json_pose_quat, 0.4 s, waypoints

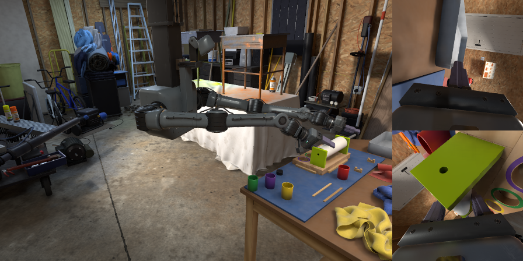R 783 166 97, 78 38 -50, -60 23 -76, 59. L 894 473 96, 97 8 -24, 25 -9 96, 0. Base. Camera 868 -1062 613, -52 78 -35, 84 54 -4
{"right": {"position": [0.783, 0.166, 0.097], "rotation": [0.474, -0.601, 0.625, -0.155], "gripper": 0.059}, "left": {"position": [0.894, 0.473, 0.096], "rotation": [0.393, 0.566, 0.547, 0.476], "gripper": 0.000}, "base": [0.000, 0.000, 0.000]}

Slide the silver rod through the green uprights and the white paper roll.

{"right": {"rotation": [0.474, -0.601, 0.624, -0.156], "gripper": 0.049}, "left": {"position": [0.891, 0.465, 0.097], "rotation": [0.395, 0.566, 0.547, 0.474]}}
